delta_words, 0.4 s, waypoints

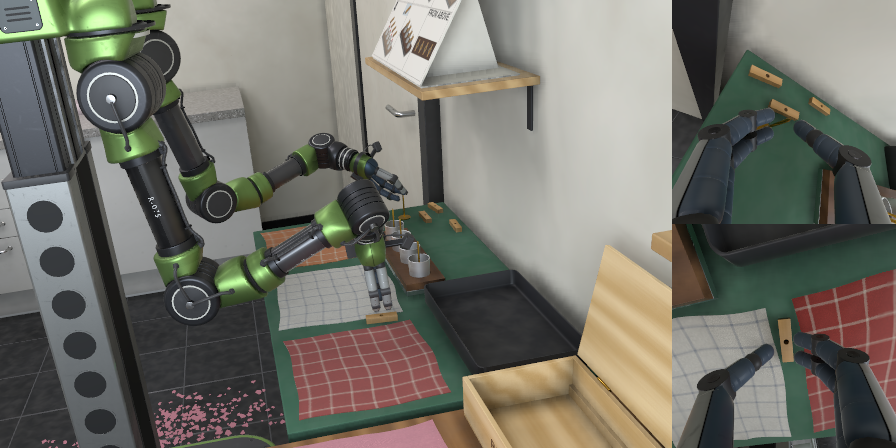R 22 647 1215, 10 100 2, 6 1 -100, 21, tips 0 -20 146, 12 19 147, -12 18 146. L 107 618 1747, 76 65 -8, 32 -47 -82, 21, tips 0 19 145, 12 -19 147, -12 -19 147. Base. Camera 695, -4 37 93, 100 10 0

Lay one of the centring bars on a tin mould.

R left 2 down 4 near 2 tipnear 1 tipleft 1 open 2t500498499i500502499m500502500 L right 1 down 1 open 1t500500500i500499500m500500500 B500500500
